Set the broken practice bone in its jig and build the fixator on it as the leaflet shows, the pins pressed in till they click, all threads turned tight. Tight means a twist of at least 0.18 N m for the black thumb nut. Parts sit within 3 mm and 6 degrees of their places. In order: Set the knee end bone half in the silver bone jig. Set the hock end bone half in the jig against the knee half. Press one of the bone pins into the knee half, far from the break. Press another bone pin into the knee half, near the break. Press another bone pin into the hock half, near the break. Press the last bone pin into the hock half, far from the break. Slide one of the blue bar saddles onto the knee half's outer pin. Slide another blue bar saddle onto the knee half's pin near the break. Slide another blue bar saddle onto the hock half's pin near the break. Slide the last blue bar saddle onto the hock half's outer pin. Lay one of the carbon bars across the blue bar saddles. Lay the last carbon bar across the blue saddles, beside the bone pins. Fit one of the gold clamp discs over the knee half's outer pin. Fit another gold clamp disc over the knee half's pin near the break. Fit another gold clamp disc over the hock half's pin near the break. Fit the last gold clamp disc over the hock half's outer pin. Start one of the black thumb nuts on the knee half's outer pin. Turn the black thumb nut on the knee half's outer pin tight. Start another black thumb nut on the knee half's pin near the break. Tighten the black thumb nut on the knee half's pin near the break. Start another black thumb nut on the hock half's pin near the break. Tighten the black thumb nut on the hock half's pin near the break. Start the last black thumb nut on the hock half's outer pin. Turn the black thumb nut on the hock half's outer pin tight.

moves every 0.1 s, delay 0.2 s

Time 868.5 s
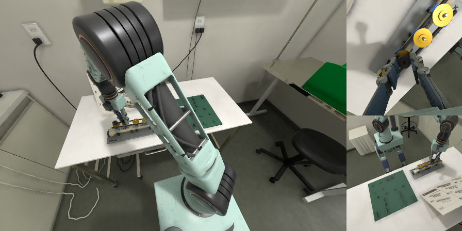C550 R430631352500600500593500462026e483517298

R500500500500489499500
R500500500500491500500
R500500499500496500512
hold
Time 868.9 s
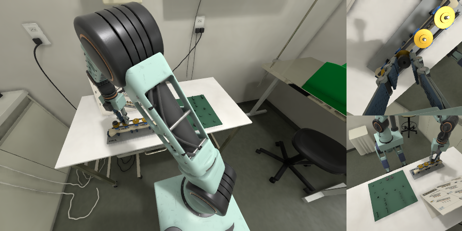C550 R430631352501600500596500472026e483517299

R500500500
hold
hold
hold
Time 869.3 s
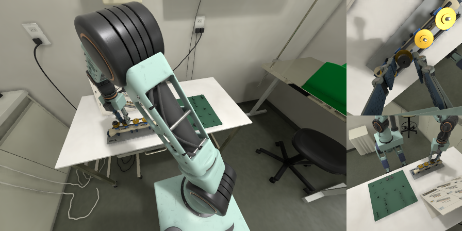C550 R430631352501600500596499473039e483517299

R501487500
R503473500
R514464501
R526466503
R534480504499496500500
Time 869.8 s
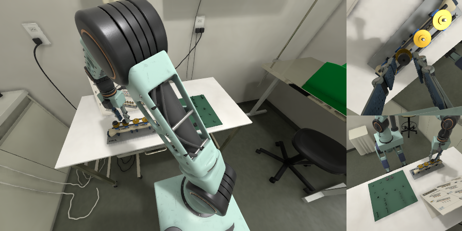C550 R431623352501600500596500473039e487514296

R537497504499492500500
R540510504500491499500
R543515504500491499500
R545517505500492500500
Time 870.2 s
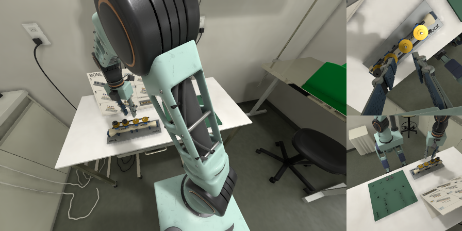C550 R446617354500600500598500480039e497508294

R547518505500492500500
R548518505500492499500
R549518505500493499500
R549518505500493499500
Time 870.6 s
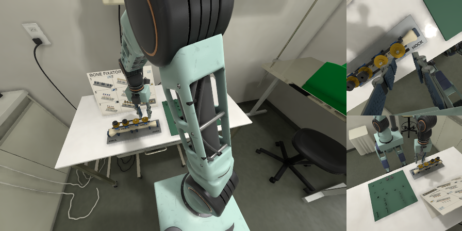C550 R466625356500600500600500493039e504506294

R548518505500492499500
R548518505499492500500
R549518505499493500500
R549518505500493499500
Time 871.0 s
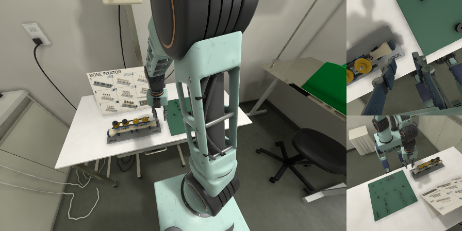C550 R487633359500600500600500505039e510506297

R549519505501492499500e508503512
R548518505500492499500
R547517505500493499500
R541516504500494500500
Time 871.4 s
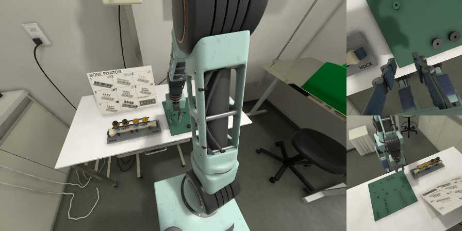C550 R508641361500600500599500516039e515507303

R531512503500495500500
R521508502500496499500
R513504501
R506502500501499499500
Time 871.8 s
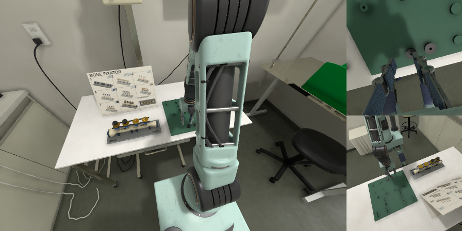C550 R525647363500600500597500524039e520510308

hold
R499500501500500500500
hold
R500500500
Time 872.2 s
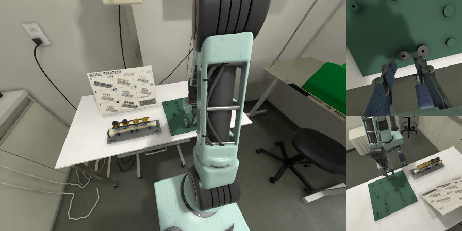C550 R527648363501600500597499526039e520510309

R500501499
R500509500
R500517501
R500518500
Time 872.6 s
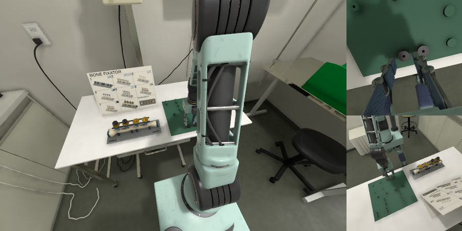C550 R527649363500600500597500526039e520510310

R499515500
R499511500
R500506500
hold
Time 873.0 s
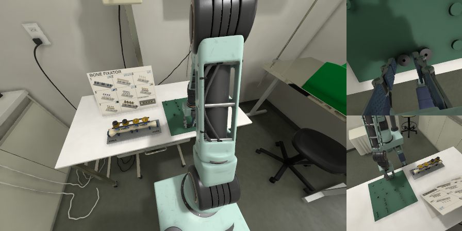C550 R527656363500600500597500526039e520514315

hold
R500500500500500500462
hold
R500501500
